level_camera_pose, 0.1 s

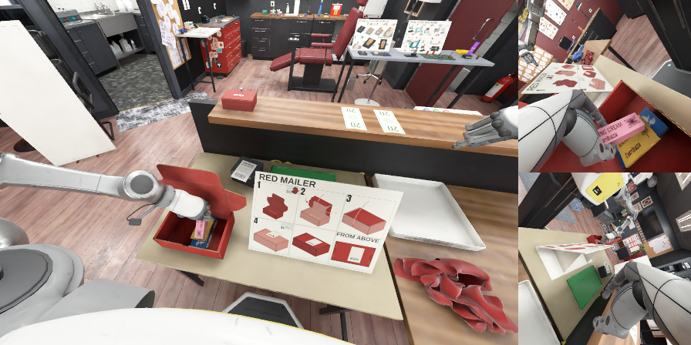R 572 303 372, -10 91 40, -99 -6 -11, 22, tips 14 24 134, 16 78 135, 7 47 81, -11 43 72. L -200 561 288, 7 96 27, -97 1 24, 18, tips 14 -24 134, 16 -69 135, 7 -48 70, -11 -46 62. Base. Head 10 48. Camera 659, 0 75 67, 100 0 0
R643576343490591540401494489022t500500500i500500500m500500500r500500500 L450640322507596527403501524018t500500500i500500500m500500500r500500500 B500500500 E500500

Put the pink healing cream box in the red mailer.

R643576343490591541401494489022 L450644322507596527403501524003t500491498i501509498m500500499
